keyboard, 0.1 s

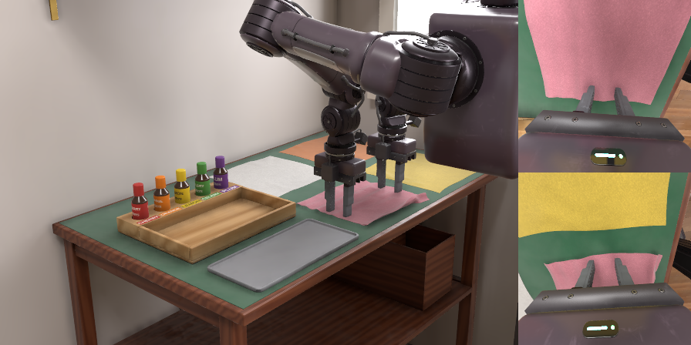R 304 584 1573, 0 100 0, 72 0 -70, 37. L 164 585 1431, -1 100 -1, 71 0 -70, 37. Base. Camera 598, -1 33 95, 100 3 0

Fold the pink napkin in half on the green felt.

R> x6 L> x6
